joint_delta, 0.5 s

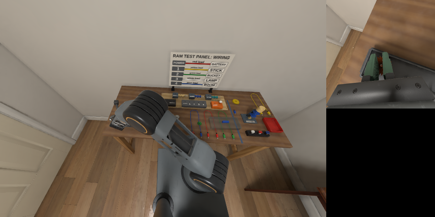R joints -61 44 102 -106 26 -46, 404 466 82, 66 32 -68, 43 -90 -1, 13. Torso joints 467. Base. Camera 12 167 724, 58 0 -82, 1 -100 0

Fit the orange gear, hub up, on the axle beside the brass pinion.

R499517497476504527488 B500500500
